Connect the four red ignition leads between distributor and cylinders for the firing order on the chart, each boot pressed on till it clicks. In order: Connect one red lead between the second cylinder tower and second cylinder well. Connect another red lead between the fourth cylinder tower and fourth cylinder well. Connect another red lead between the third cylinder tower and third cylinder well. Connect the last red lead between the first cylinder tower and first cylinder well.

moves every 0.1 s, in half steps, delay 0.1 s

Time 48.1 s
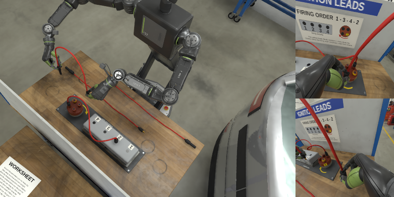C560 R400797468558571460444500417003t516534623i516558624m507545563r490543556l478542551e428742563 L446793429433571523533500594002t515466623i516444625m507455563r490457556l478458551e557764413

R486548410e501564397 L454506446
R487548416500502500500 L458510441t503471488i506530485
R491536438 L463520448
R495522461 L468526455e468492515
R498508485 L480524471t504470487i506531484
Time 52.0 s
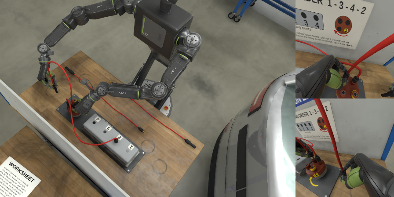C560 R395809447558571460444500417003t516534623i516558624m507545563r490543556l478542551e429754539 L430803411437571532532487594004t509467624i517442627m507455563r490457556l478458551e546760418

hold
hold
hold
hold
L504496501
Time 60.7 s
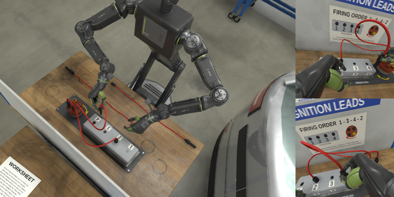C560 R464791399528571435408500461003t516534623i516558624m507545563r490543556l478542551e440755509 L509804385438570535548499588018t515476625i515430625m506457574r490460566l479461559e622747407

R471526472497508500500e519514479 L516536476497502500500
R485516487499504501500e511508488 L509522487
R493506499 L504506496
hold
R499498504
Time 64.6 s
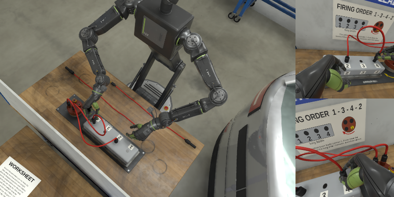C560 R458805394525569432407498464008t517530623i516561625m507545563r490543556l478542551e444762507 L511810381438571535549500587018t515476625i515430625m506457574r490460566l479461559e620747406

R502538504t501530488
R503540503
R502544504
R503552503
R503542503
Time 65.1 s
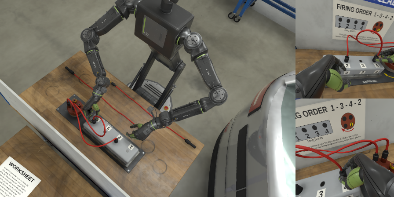C560 R458812394525568431407498464008t517530623i516561625m507545563r490543556l478542551e447766507 L511810381438571535549500587018t515476625i515430625m506457574r490460566l479461559e620747406

R502528504
hold
hold
hold
R503524503
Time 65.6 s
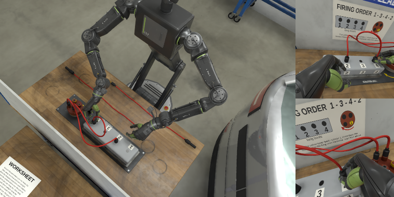C560 R458812394525568431407498464008t518530623i516561625m507545563r490543556l478542551e447767507 L511810381438571535549500587018t515476625i515430625m506457574r490460566l479461559e620747406

R503520503
R503510503
R503500503
R503496503
R503492503t502530488i505470486
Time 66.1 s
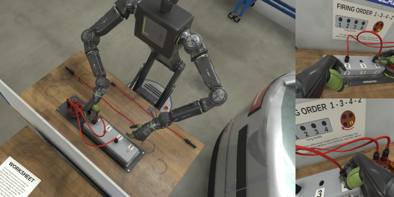C560 R458812394525569432407498465008t516530624i516561625m507545563r490543556l478542551e447766507 L511810381438571535549500587018t515476625i515430625m506457574r490460566l479461559e620747406

R503492503e497490495
R503492503
hold
hold
hold
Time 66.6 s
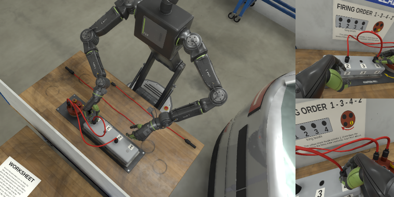C560 R458812394524569432406499465008t515530624i516561625m507545563r490543556l478542551e446765507 L511810381438571535549500587018t515476625i515430625m506457574r490460566l479461559e620747406

hold
Rt503520493i503479492
Rt501505499i501495499
R500494503t500498500i500501500
Rt500496500i500503500
Rt500494500i500506500m500500501r500500501l500499501
Rt501493500i500509499m500498504r500498503l500498503
Rt500496501i500506500m500499506r500497504l501498505
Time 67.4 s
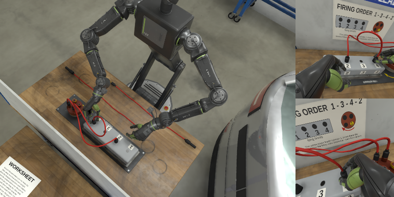C560 R458811394525569432407498464018t515524624i516569626m507545564r490542557l478541552e446765507 L511810381438571535549500587018t515476625i515430625m506457574r490460566l479461559e620747406

Rm499500506r500497505l500499503
R497498506m499500506r500499506l501499505 L499498504499500499500t500502500i500499500
R496490513m500500505 L499496504494502495500
R494478524501500501500m500499504r500501503l501499504 L499496507489504488500i500499500
R490462544i499499500m500500502r500500502 L499494510486504482500
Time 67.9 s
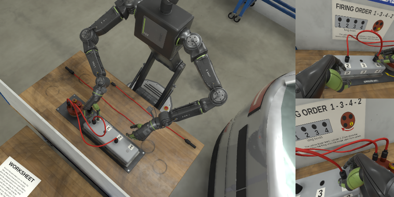C560 R457809396524569432407498464021t515522625i516572626m506544573r490540565l479539559e444764509 L511810381442574533550501587020t515478625i515429625m506457574r490460566l479461559e620747406

R491452564504498504500m500500501 L499494510482504478500
R500450578513494512500 L501494511480506477500
R513454581521490519500t500498500i500502500e462452533 L502496513480506477500
R524464578524488521500e470450522 L506498514480506477500
R524476575525488523500 L506498514480506477500
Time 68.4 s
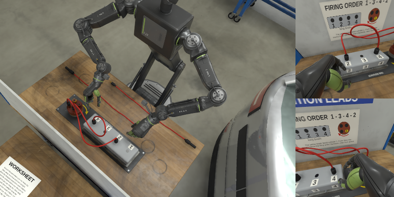C560 R459798415519580443409493459023t515521625i515573626m506544574r490540566l479539560e434755519 L513810383460589521555505584020t515478625i515429625m506457574r490460566l479461559e618746405

R513486570527486524500 L507498517480506477500
R494496567527486524500 L507498519480506477500e485492492
R474504565527488524500 L508498521480506477500e481490491
R460508566527488524500 L510498522482506476500
R454510564527488524500 L513502525480506474500
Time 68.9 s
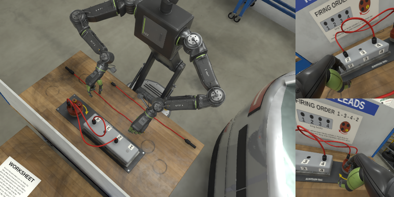C560 R455798434505594466417485446024t515520625i515573626m506544574r490540566l479539560e430746526 L516811387481598505561508579020t515478625i515429625m506457574r490460566l479461559e615745404

R453512562525488523500e484472539 L514502523479506476500
R453512562525488523500e486470536 L514502523480506477500
R453512562527488524500 L513502525480506477500
R453512562527488524500 L513506525482506476500
R453514562525488523500 L514512523482506476500
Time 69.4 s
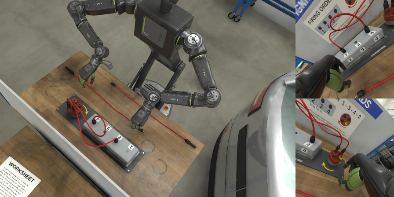C560 R442802451487599490427484433024t515520625i515573626m506544574r490540566l479539560e426740537 L520812392502599487567508574020t515478625i515429625m506457574r490460566l479461559e610746402

R451514561524488524500 L513516522480506477500
R453514562526488525500e495482533 L513522522480506477500
R453514562527488524500 L511522521480506477500
R453514562525488523500 L511522518480506477500
R453514562525488523500 L509520516480506477500
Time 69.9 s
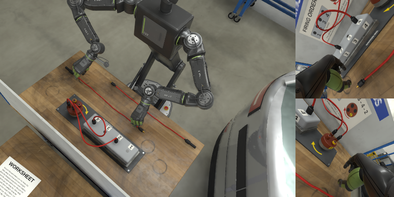C560 R428806469467594511439487422024t515520625i515573626m506544574r490540566l479539560e425737547 L524817396521593469573507568020t515478625i515429625m506457574r490460566l479461559e601750401

R454516564526488525500 L508516515482506476500e453512498
R455518562526488525500 L506510514482506476500e450508499
R457526561525490523500 L503506511480506477500
R461546553525490523500e500506508 L503504511480506477500
R467556546524488521500 L503502508482504478500
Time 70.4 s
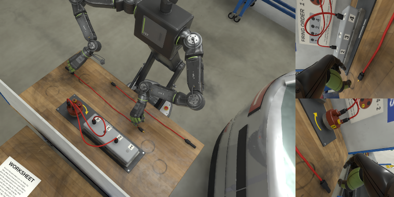C560 R415813486446580527449495414024t515520625i515573626m506544574r490540566l479539560e426737554 L526820399537579451578502563020t515478625i515429625m506457574r490460566l479461559e590753401

R479540530519490517500 L503502505486504482500
R488518519513494512500 L502502504489502488500
R498502509506498508500
L501498501499500499500
R503496500500500500500
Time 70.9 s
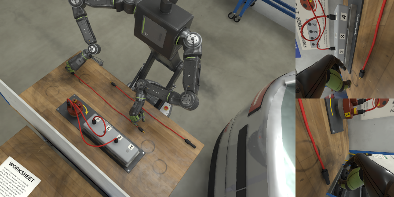C560 R411818490437570532454500411024t515520625i515573626m506544574r490540566l479539560e426739553 L526820399544571444579500562020t515478625i515429625m506457574r490460566l479461559e584755402

L503498500
hold
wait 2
R503498500 L504498498
hold
hold
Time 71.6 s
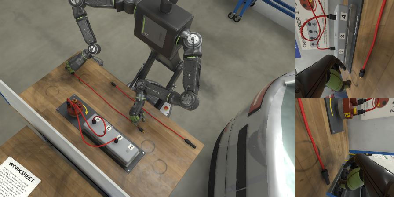C560 R411818490437571532454500411024t515520625i515573626m506544574r490540566l479539560e426739553 L527820399544571444579500562020t515478625i515429625m506457574r490460566l479461559e585755402

R503498500
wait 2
R503504503500504500500 L504504498500498500500
R503512505500508500500 L505512497500494500500
R502526507500516500500 L508528494500486500500
R501542511500524500500 L511542488500478500500
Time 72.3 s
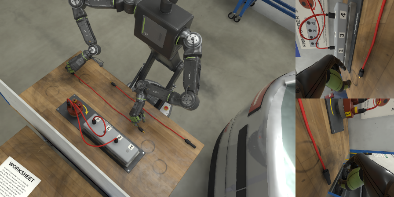C560 R411820491439571535450500413024t515520625i515573626m506544574r490540566l479539560e426741551 L527822398545571446577500564020t515478625i515429625m506457574r490460566l479461559e584757403

R501550514501526501500 L511550488500476500500
R502548513501524501500e508532461 L509548490500480500500e481526512
R500544508500516500500 L507542493499488501500e485520511
R502538504500508500500 L503534497e491516508
R503528503 L503526503500500500500
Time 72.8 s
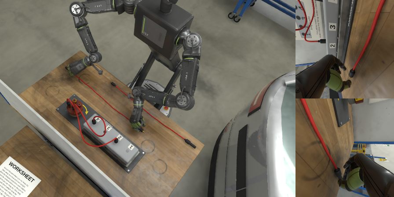C560 R411833494446570547435500424024t515520625i515573626m506544574r490540566l479539560e428750543 L529835395554571454565500576020t515478625i515429625m506457574r490460566l479461559e580764406

R504518501 L503516503
R501508501 L501506501
hold
hold
Rt500504500i500496500 Lt500497500i500502500
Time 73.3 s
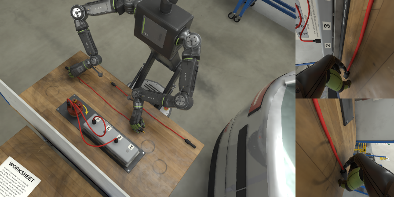C560 R411837494446570547434500424024t515520625i515573626m506544574r490540566l479539560e428751542 L529838396554571454565500576020t515478625i515429625m506457574r490460566l479461559e580765407

Rt500507500i500494500 Lt500494500i500505500
Ri500494500
Rt500506500i500493500 Lt500495500i500505500
Rt500505500i500493500 Lt500495500i500505500
Rt500505500i500493500 Lt500495500i500505500
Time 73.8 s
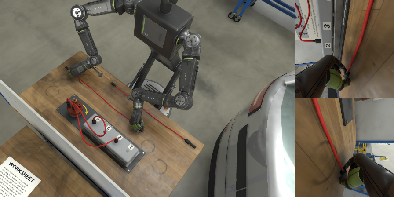C560 R411837494446570547435500424011t515529625i515565626m506544574r490540566l479539560e428751542 L529838396554571454565500576010t515471625i515435625m506457574r490460566l479461559e580765407

Rt500502500i500497500 Lt500495500i500505500
Rt501509497i502489496r500500499l500500499 Lt500499500i500502500
Rt502521492i504478491m500500497r500500497l500500498 Lt501487495i502514495m500500498r500500498l500499499
Rt503532486i506469485l501500497 Lt503475490i505524490m500500497r500500497l501500497
Rm500500497r500500497 Lt504468485i506530485m500500497
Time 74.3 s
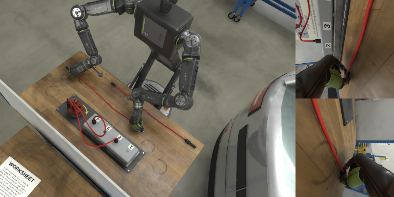C560 R411837494446570547434500424005t515532624i516560625m506544572r490540564l479539558e428751542 L529838396554570454565500576004t515466624i518440625m506456572r490460565l479461558e580765407

Rm500500497r500500497l501501497 Lt503470487m500500497r500500497l501500497
Rt504528488m500500497r500500497 Lt506473488i500529485m500500497r500500497
Rm500500497r500500497l500500498 Lt509474489m500500497l500500498
Rm500500497r500500497l500500498 Lt510474488i505527486m500500497r500500497l500500498
hold
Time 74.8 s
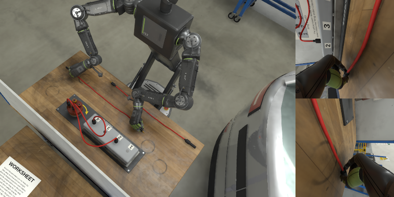C560 R411837494446570547434500424002t515534623i516559625m507544568r491540559l479539554e428751542 L529838396554571454565500576000t512464623i516442624m507456568r490460560l479461554e580765407

R501490501497500497500m500500497r500501498l500501498 L503490500502498504500i505526487m500500497r500499497l500499498
R501478501494500495500 L501478499503498508500
R500454500489498485500m500500497 L501458499507496517500m500500497r500499498l500499498
R499434499483498477500m500501498r499501499l500501499 L501440499511492526500
R496418499477498472500e493436577 L501426499515490532500
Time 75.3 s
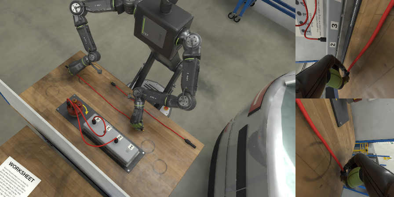C560 R411829494454579540435501424003t515534623i516559625m507544564r490541557l479541552e427745551 L529830395546579460562503578000t515464623i516442624m507456564r490459557l479460552e586761404

R497414500476498470500 L503420497515490535500m500499499r499499499l500499499
R496420496477498469500r500501499l500501499 L498424493516490536500e556458488
R492430491477498469500 L495434490516490536500e551460491
R489444485477496469500 L488448487515490535500r500498499e544472496
R488460481477496469500 L486462485516490533500
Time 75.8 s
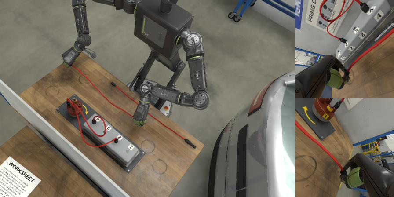C560 R410811491479596520437503422003t515534623i516559625m507545563r490542556l478542551e429733570 L526813394521595476552510585000t515464623i516442624m507455563r490458556l478459551e600751402

R486468480474498469500 L485470484518490534500
R488470481474498469500 L486474482516490536500
R489472482477498469500 L488474484516490536500
R488472481477498469500 L486474485516490536500
R486474480477498469500 L485474487515490535500
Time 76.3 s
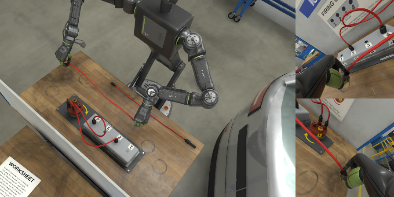C560 R408804485507600498440503420003t515534623i516559625m507545563r490542556l478542551e431731576 L521806390491599492540511591000t515464623i516442624m507455563r490457556l478459551e611749403

R486474482476500470500 L484476488515488535500
R488476484476500470500 L469476499516490536500
R488480487475498467500 L454478515516490536500e492510500
R488484489475498467500 L435482536515490535500e469520496
R490488494477498469500 L422486551515490535500e453532496
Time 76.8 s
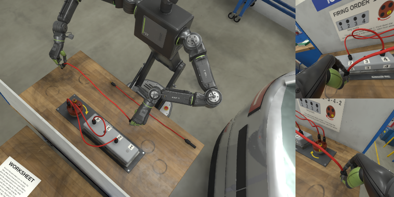C560 R405799479536590477442502419003t515535623i516559625m507545563r490542556l478542551e431732576 L509800393461592504528508596000t515464623i516442624m507455563r490457556l478459551e611751404

R491492498477498469500 L416488559516490536500e443544500
R494494497475498467500t505527488r500501500 L416490561516490536500e439550505
R496490496479498473500 L417490563513490533500e433552510
R497488495483498480500 L417490563512490532500e426552514
R498488493491500489500 L416488561510494522500e415544518
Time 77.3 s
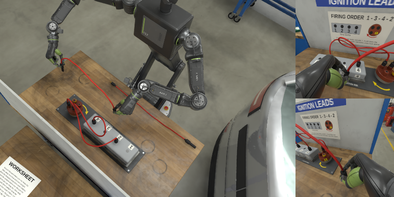C560 R404796477557572461444500417003t516535623i516559625m507545563r490543556l478542551e430737574 L485797409434574510517501599000t515464623i516442624m507455563r490457556l478459551e594763405

R501490493497500495500 L413488562506498511500e402534520
R500486494 L413486562502498504500e394522523
R500486494e500506494 L413486562e392516527
R498490490 L413486559e394508532
R501498484 L414488557e399502536
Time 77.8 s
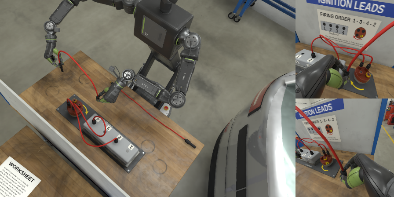C560 R403794475559570460444500417003t516535623i516559625m507545563r490543556l478542551e430738572 L460794426430571511516500599000t516464623i516442624m507455563r490457556l478459551e567769412

R501510466 L423490536
R503530446 L434494511
R505548432e492548434 L448502483
R504558426e499562426 L461510465
R505550440 L469520456
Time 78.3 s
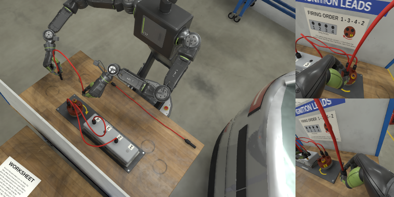C560 R402804461559570461444501417003t516535623i516559625m507545563r490543556l478542551e428747559 L443794427430571511515500599000t516464623i516442624m507455563r490457556l478459551e552768419

R505532459 L472528459
R503514479 L481528470
Re504514490 L489520482
L497508492
hold
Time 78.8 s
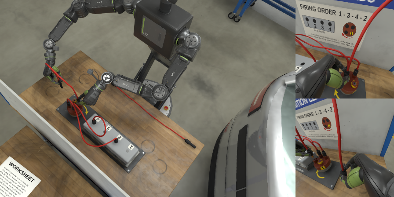C560 R402808455559571460444500417003t516535623i516559625m507545563r490543556l478542551e429752553 L437801420430571511516500599001t516464623i516441625m507455563r490457556l478459551e549769421

hold
R503498500
hold
L503498500
hold
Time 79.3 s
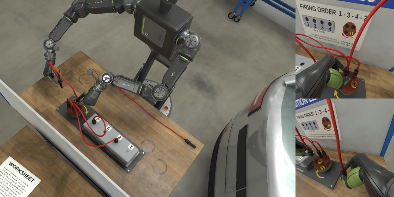C560 R402809455559571460444500417003t516535623i516559625m507545563r490543556l478542551e429752553 L437801420430571511515500599003t518465624i516440625m507455563r490457556l478459551e549769421

hold
hold
hold
hold
Lt502471487i506530485
L504498501497500500500
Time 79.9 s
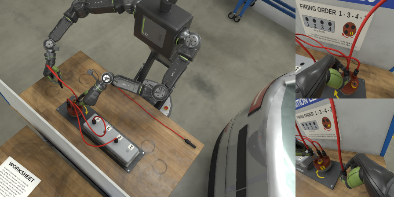C560 R402809455559571460444500417003t516535623i516559625m507545563r490543556l478542551e429752553 L437801420430571511515500599004t518466624i515439625m507455563r490457556l478459551e549769421

L504502504494500497500
L504506504490500496500e490494502
L504508504488500495500
L504506504488500495500t501471487
hold
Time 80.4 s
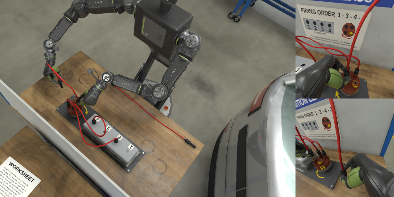C560 R402809455559571460444500417003t516535623i516559625m507545563r490543556l478542551e429752553 L437803420432573506516507599004t518466624i515439625m507455563r490457556l478459551e548768421

hold
hold
hold
hold
hold
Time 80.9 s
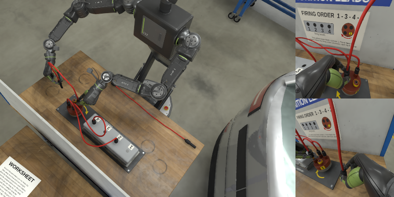C560 R402809455559571460444500417003t516535623i516559625m507545563r490543556l478542551e429752553 L438803420433574504516508598004t518466624i515439625m507455563r490457556l478459551e548768421

hold
hold
Lt500471487i506531485
hold
hold
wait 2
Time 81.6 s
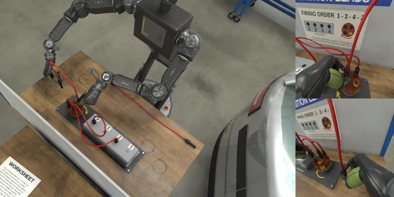C560 R402809455559571460444500417003t516535623i516559625m507545563r490543556l478542551e429752553 L438803420433574504516508598004t514466624i516439625m507455563r490457556l478459551e548768421

hold
Lt506472488
hold
hold
hold
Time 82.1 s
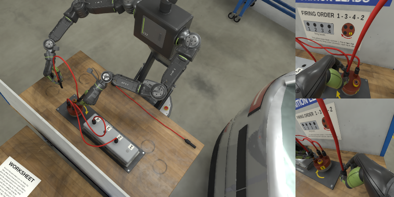C560 R402809455559571460444500417003t516535623i516559625m507545563r490543556l478542551e429752553 L438803420433574504516508598004t513466624i516439625m507455563r490457556l478459551e548768421

hold
hold
Rt505526489i506472486 Lt507471487
hold
hold
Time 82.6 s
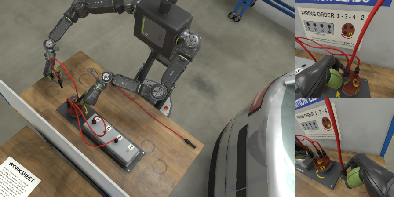C560 R402809455559571460444500417003t516534623i516559625m507545563r490543556l478542551e429752553 L438803420433574504516508598004t514466624i516439625m507455563r490457556l478459551e548768421

hold
hold
hold
hold
hold
